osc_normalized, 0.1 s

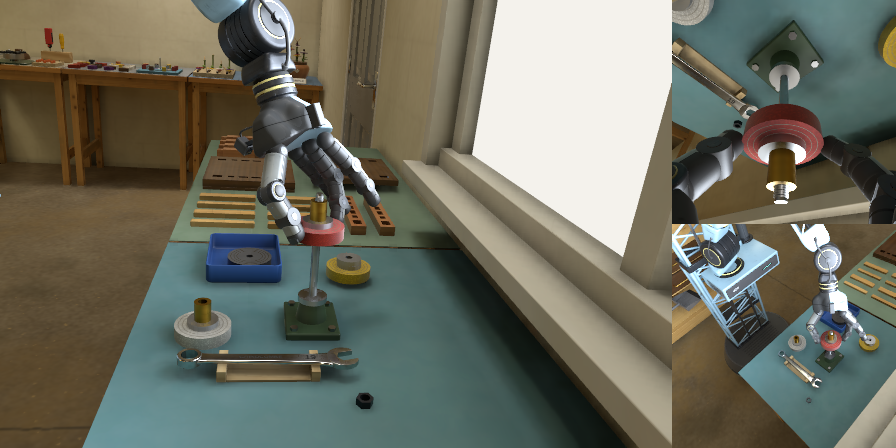R 697 4 170, 34 -31 -89, 68 73 1, 71, tips 0 -50 176, 30 108 169, 0 45 178, -30 108 169. Camera 617 -749 441, 14 93 -34, 99 -12 8

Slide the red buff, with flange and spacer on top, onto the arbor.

[0.000, 0.001, -0.080, 0.000, 0.000, 0.000, 0.26, 0.000, 0.000, 0.000, 0.000, 0.000, 0.000, 0.000, 0.000, 0.000, 0.000, 0.000, 0.000]
